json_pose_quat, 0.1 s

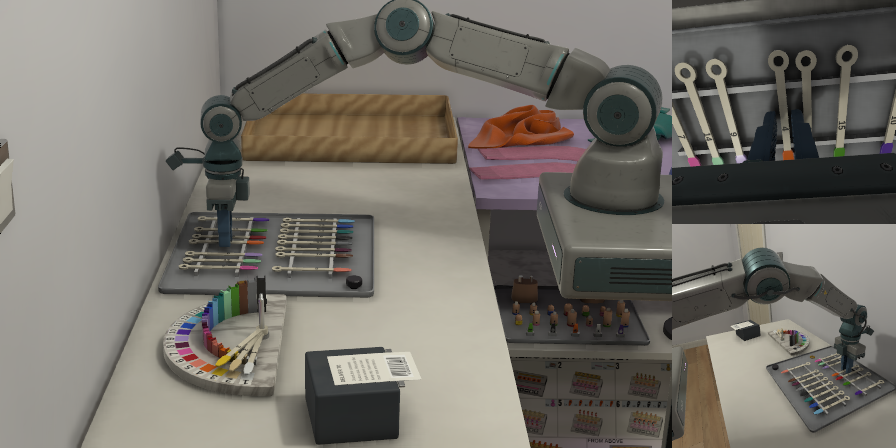R 733 -67 24, 0 0 -100, 2 -100 0, 15. Base. Camera 433 1792 806, 5 -93 -37, -100 -5 0
{"arm": {"position": [0.733, -0.067, 0.024], "rotation": [0.001, 1.000, 0.010, -0.001], "gripper": 0.015}, "base": [0.000, 0.000, 0.000]}

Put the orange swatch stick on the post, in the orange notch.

{"arm": {"position": [0.733, -0.067, 0.025], "gripper": 0.000}}
